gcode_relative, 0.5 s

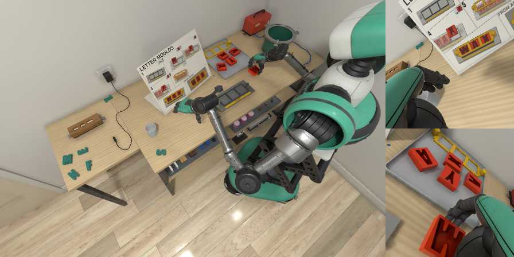R 418 -231 866, -1 -1 -100, 96 -28 0, 53, tips 15 12 124, 24 80 125, 6 79 125, -10 42 56, -22 42 51. L 469 332 971, 0 0 -100, -100 0 0, 96, tips 15 12 123, 21 -106 124, 4 -106 125, -13 -107 122, -28 -104 102. Base. Camera 141 688 1713, 32 -36 -88, -77 -64 -1

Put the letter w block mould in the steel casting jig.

T1 G91 G1 X-0.1 Y-0.3 Z0.7 A0.0 B0.0 C0.0 S38.3
T2 G91 G1 X-0.2 Y-0.3 Z0.2
M100 (base) 2.3 8.8 0.6
